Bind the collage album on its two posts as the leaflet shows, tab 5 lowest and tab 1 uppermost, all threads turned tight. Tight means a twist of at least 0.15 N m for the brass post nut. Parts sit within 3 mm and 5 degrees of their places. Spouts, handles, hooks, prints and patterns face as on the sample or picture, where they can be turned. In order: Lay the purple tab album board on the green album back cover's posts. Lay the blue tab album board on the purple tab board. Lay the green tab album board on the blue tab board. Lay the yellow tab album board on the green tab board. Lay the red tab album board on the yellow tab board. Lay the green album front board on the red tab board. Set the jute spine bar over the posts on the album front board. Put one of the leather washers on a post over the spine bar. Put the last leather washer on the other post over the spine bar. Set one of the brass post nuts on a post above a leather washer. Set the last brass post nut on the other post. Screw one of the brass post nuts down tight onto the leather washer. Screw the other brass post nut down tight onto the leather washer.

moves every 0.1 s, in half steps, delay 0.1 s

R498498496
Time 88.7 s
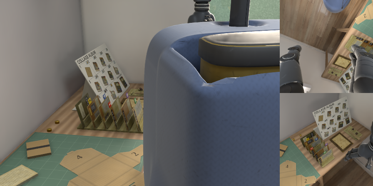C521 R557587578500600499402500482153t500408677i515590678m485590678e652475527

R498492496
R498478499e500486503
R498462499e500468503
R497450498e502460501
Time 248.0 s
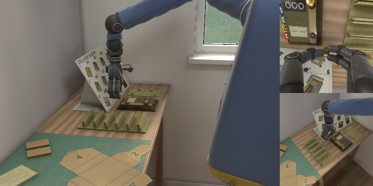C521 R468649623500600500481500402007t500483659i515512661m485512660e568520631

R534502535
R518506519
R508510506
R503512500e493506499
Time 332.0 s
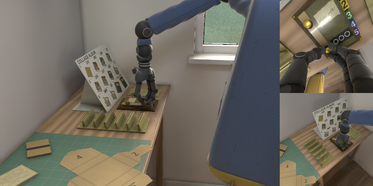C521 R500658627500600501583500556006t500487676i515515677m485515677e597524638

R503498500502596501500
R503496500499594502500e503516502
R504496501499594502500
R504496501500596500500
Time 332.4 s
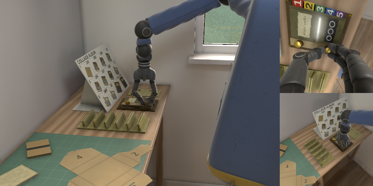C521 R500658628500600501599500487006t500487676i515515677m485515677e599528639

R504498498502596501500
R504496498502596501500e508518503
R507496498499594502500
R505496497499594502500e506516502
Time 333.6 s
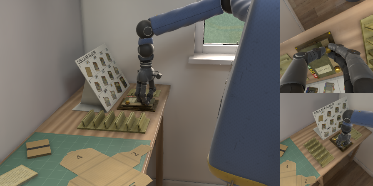C521 R502658629500600501431501427006t500487676i515515677m485515677e604537640

R502496494499596502500e504514501
R501496493499596502500
R501496493500596500500
R501496493502594501500e502510501
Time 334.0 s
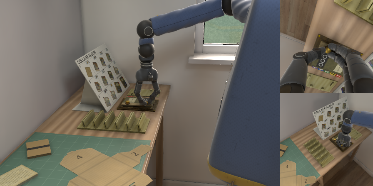C521 R503658628500600501400500492006t500487676i515515677m485515677e605540640

R499496494502592501500
R498496493500592500500t500522489i500483493m500483493
R499496494499594502500t500508497i500494498m500494498e500510500
R499494494500590503500t500499500i500501500m500501500
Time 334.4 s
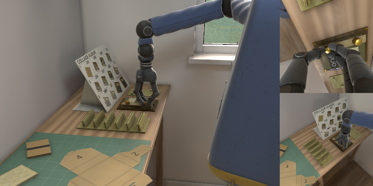C521 R502658627500600501419500559006t500487676i515515677m485515677e605542641

Rt500498500i500502500m500502500e498490499
R500494497500492500500t500497499i500503499m500502499e491476498
R501492498501446498500t500496499i500503499m500503499e491480498
R503494500501418498500t500491500i500507500m500508500e494484498
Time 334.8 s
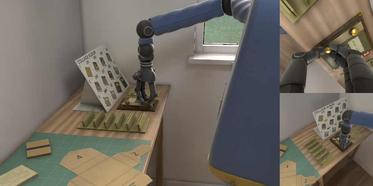C521 R502657627500600501432499574013t500483676i515518677m485518677e604540640

R503496500500406497500i500506501m500509501
R502496501498404499500t500494501i500504501m500506501
R502496501500404500500m500501501e498492499
R502496501501404498500m500498500
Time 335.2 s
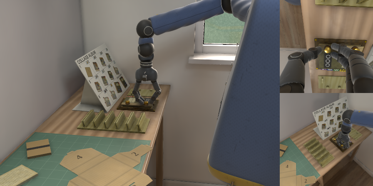C521 R502657628500600500401500512028t500475676i515524678m485526678e604537640

R498496499501404498500m500498500
R498498499501406498500e496490499
R500496500500406500500
R498494499498404499500e496490499
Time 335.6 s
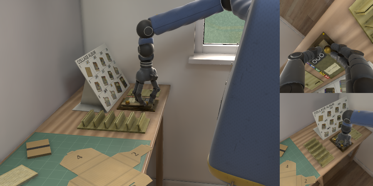C521 R502657628500600501418500442027t500475676i515524678m485524678e603534640

R498498499500404497500
R496496499501408498500e488490498
R498496499501412498500
R498496499500412500500
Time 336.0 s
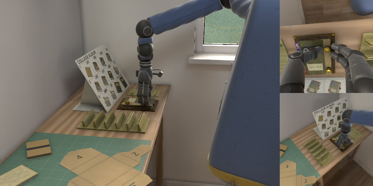C521 R502657629500600501476501403027t500475676i515524678m485524678e601531639

R497496498500408500500
R497496498501406498500
R498498496501404498500
R498498496500404500500e494490498
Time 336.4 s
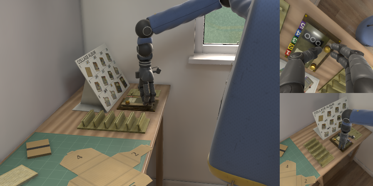C521 R501657629500600501545501411027t500475676i515524678m485524678e600530639

R498496496500404500500
R499494494501406498500
R499496494501406498500e490486497
R499496494500404500500
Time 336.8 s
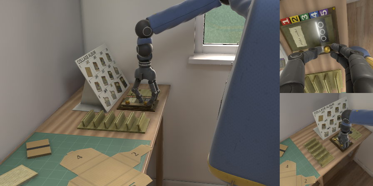C521 R501657628500600501593500464027t500475676i515524678m485524678e599527639

R499496494500404500500e492486497
R501498496501406498500
R501496496501406498500
R504498495500404497500e492486497
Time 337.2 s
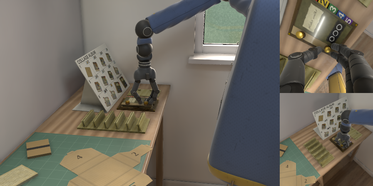C521 R500657628500600501593500536027t500475676i515524678m485524678e597523638

R502498494498404499500
R502496494500404500500e491484495
R504498495501406498500
R502498497501406498500
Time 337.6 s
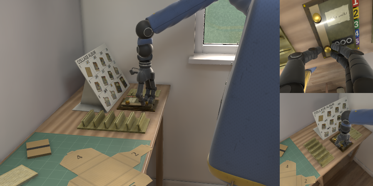C521 R501658627500600501545499589027t500475676i515524678m485524678e596519637

R504498498500408500500e494486495
R502496497500438500500
R501496498500476500500
hold
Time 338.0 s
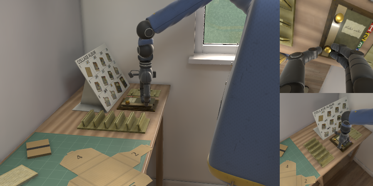C521 R501658627500600501492499600027t500475676i515524678m485524678e595515636

hold
R501498496503502500500e502512504
R501498496506504499500t500504500i500497500m500496500e501520506
R501498496507506501500t500505500i500496500m500495500e499520504
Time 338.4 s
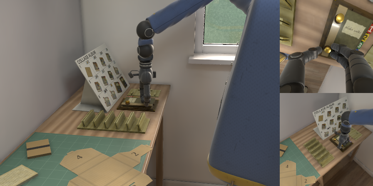C521 R501658627500600502492498600027t500475676i515524678m485524678e595516636

R501498496507506501500i500496500e503522505
R501498496506504499500t500505500i500496500m500495500
R501498496503504500500t500505500i500496500m500495500e503520505
Ri500496500m500495500e502520504
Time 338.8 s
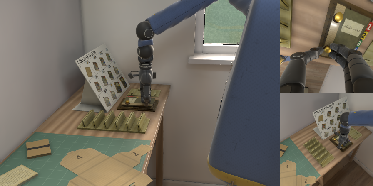C521 R501658627500600506496494600016t500481676i515519678m485519678e595519637

Rt500505500i500496500m500499500
Rt500501500i500499500m500499500
Rt500511495i500492497m500491496
R500498497502502501500t500521489i500484493m500482492
R500498497502516501500i500483493e508528506
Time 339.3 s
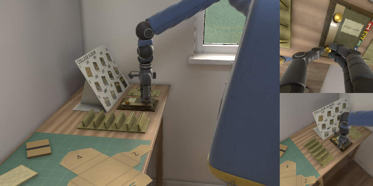C521 R501658627500600506497494600011t500484677i515517678m485516678e596521637

R500496497500530500500t500520490i500483493m500483493e507536508
R501496498500536500500
R498494499500538500500t500520490i500483493m500483493
R500496497500538500500t500521490i500482493
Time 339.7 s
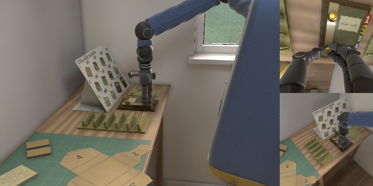C521 R501658627501600507516493599007t500486675i515516677m485514677e597525638

R500496497502538501500t500522489i500482492
R500496497502538501500i500481492m500483493
R500496497500538500500t500523489
R500496497500538500500t500523488i500480491m500482492
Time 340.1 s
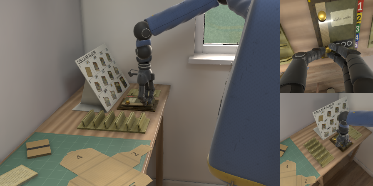C521 R501658627502600506544493590006t500486675i515516677m485513677e596527638

R500496497500538500500t500526486i500478490m500480491
R501496498500538500500t500527485i500477489m500479490
R501496498500536500500e497502500
R501496498500536500500m500480491
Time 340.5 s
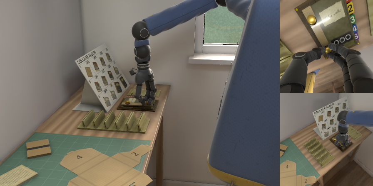C521 R501658627504600505568493573006t500486675i515516677m485513677e595529638

R501494498502538501500
R501496498502540501500i500476489m500484493e497504500
R501496498500538500500e491494498
R501496498500538500500
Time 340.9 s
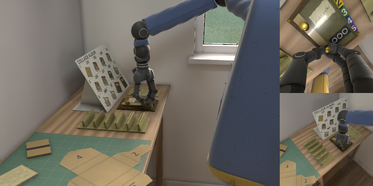C521 R500658627505600504586494551005t500486675i515516677m485511676e594529638

R501496498500538500500
R504496498500538500500
R504496498500538500500
R504496498502538501500
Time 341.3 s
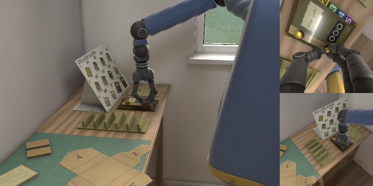C521 R500658627506600502597494524005t500486675i515516677m485512677e594529638

R502496497502538501500m500482491
R502496497500538500500e497504500
R504498498500536500500
R504496498501522498500
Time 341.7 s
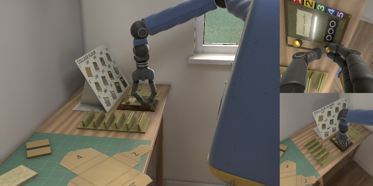C521 R500658628506600500600494496005t500486675i515516677m485512677e595530639

R505496497501508498500
hold
hold
R501496498
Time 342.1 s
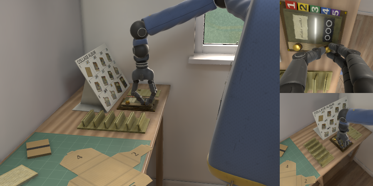C521 R500658628506600500599494486005t500486675i515516677m485512677e595531639

hold
hold
R502496497
R501496498
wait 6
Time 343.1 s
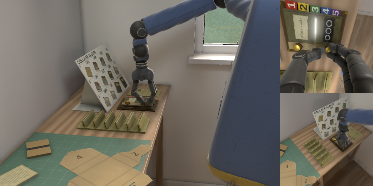C521 R500658628506600500599494486005t500486675i515516677m485512677e594531639

hold
R502496497500502500500t500522489i500480491m500486494
R504496495500504500500t500509496i500492497m500495498
R504496495502506501500t500499500i500501500m500501500
R504496495502502501500t500498500i500502500m500502500
R504496495501488498500t500498500i500503500m500504500
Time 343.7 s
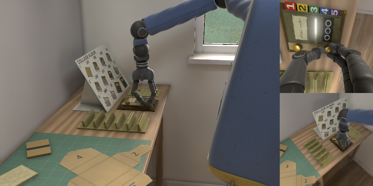C521 R500658628505600500598495483009t500484676i515517678m485512677e595531639

R501496496501468498500t500497500i500504500m500505500
R501496496500442500500t500494500i500507500m500510501
R501494496500420500500t500492500e492486497
R501494496501410498500i500503500
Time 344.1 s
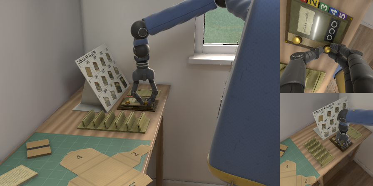C521 R500658628506600502598494516020t500479676i515523678m485519677e595530639

R501496493501410498500t500503501i500496501m500497501
R504498495500410497500t500503500i500496500m500496500
R504498498500410497500t500504500i500495500e506488499
R504500495500408500500t500505500i500494500m500495500
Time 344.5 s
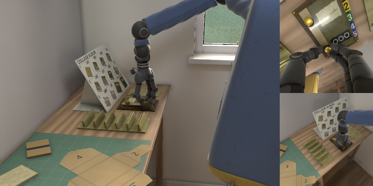C521 R501658627504600505565493576020t500478676i515521678m485520678e594527638

R504498495500416500500m500495500
R502498497500448500500i500495500
Rt500505500i500500499m500495500e498496499
Rt500505498i500495498m500496498
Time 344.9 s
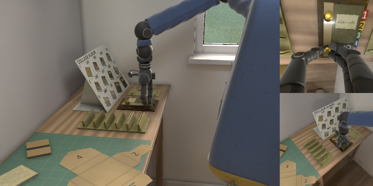C521 R501658627501600507521493598012t500482677i515517678m485516678e596525638

Rt500516493i500487495m500488495
Rt500526486i500477491m500479490
R501496498500512500500t500528485i500477490m500478490
R500494497500526500500t500522489i500482492m500483492
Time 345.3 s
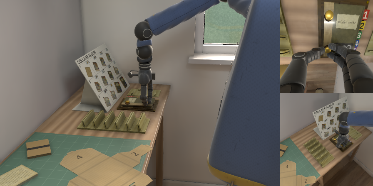C521 R501658627501600507522493597007t500485675i515515677m485513677e596524638

R500494497500534500500t500518491i500485494m500486494
R500496497502538501500t500519491i500484494
R500496497502538501500t500522489i500482492m500483493
R500496497500538500500t500525487i500480491m500480491
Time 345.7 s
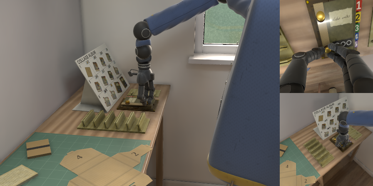C521 R501658627502600506547493588006t500485675i515514677m485513677e595525638

R501496498500532500500t500527485i500480490m500478489
R501496498500520500500i500481491m500477489
R502496497500514500500
R502496497500514500500
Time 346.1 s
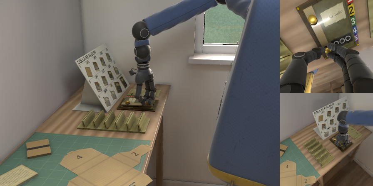C521 R500658627504600505563493577005t500485675i515512677m485514678e594526638

R502496497500514500500
R502496497502512501500e496500499
R502496497502510501500
R501496498500498500500
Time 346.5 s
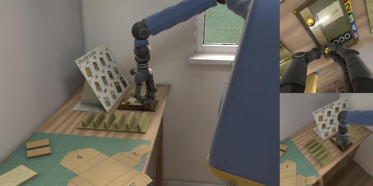C521 R500658627504600505569493572006t500485675i515513677m485514678e594526638

hold
hold
R502496497
hold
Rt500520490i500486494m500482492
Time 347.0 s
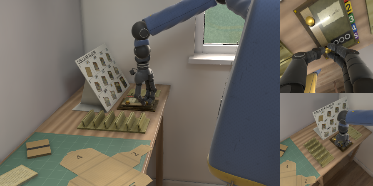C521 R500658627504600505568494573005t500486675i515512677m485514678e594526638

Rt500507497i500495498m500494498
Rt500499500i500501500m500501500
Rt500498500i500502500m500502500
Rt500497500i500503500m500503500
Rt500497500i500503500m500504500
Rt500492500i500509500m500508500
Rt500493501i500510500
Rt500495501
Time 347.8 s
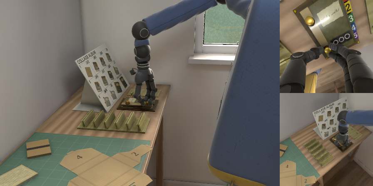C521 R501658627504600505568494573017t500480676i515518678m485520678e594526638

Ri500503500m500502500
Ri500499500
hold
hold
R500482497t500491500i500509500m500509500
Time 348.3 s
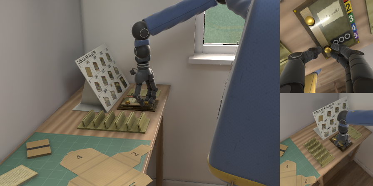C521 R501658627504600505568494573027t500475677i515524678m485524678e594526638

R500464497t500488500i500511500m500511500
R502440494
R507422485
R517424462
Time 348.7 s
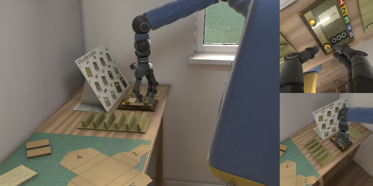C521 R501649627504600505568494573048t500464677i515534678m485534678e596523638

R530436440
R538454423
R540470414e521488499
R542476411e517486498
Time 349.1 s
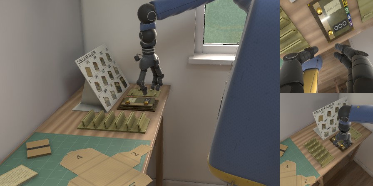C521 R508637613503600506568494573050t500463677i515535678m485535678e603518637

R542476411e512472494
R542476411e507460491
R544476410e502470491
R546476409e504484495
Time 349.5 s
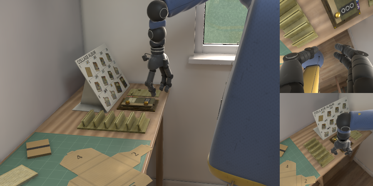C521 R517632595503600506568493573050t500463677i515535678m485535678e605512635

R545478411e502488497
R540478417e498486496
R536480426e494488495
R526486444e497492498
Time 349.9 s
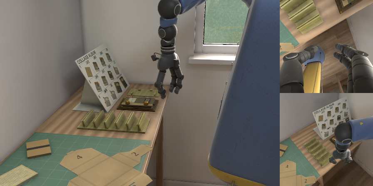C521 R527627577504600506568493573050t500463677i515535678m485535678e604507634

R517490462
R509494479
hold
hold
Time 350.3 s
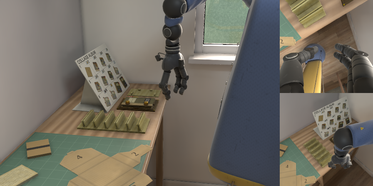C521 R530626570504600505568493573050t500463677i515535678m485535678e602504633

hold
hold
hold
hold
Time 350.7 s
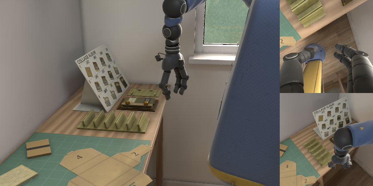C521 R530626570504600505568493573050t500463677i515535678m485535678e602505633

hold
hold
hold
hold
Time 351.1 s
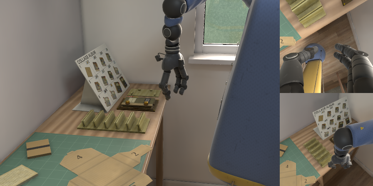C521 R530626570504600505568493573050t500463677i515535678m485535678e602505633

done
